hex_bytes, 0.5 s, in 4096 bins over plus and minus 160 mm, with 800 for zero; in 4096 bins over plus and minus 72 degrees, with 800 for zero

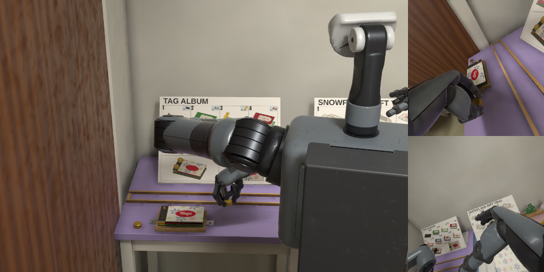R 497 574 1427, -80 50 33, 39 1 92, 96, tips 17 -13 122, 29 106 123, 6 107 125, -18 107 121. L 64 916 1521, 0 100 2, 97 0 24, 16, tips 17 -30 123, 25 -61 124, 6 -63 125, -13 -42 56. Base. Camera 1787, 0 42 91, 100 1 0

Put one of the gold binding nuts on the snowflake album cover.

8008008008008008000008008008008008008008008008008008008008DC57B80380F804456FBC800800800800800800800800800800800800800800800
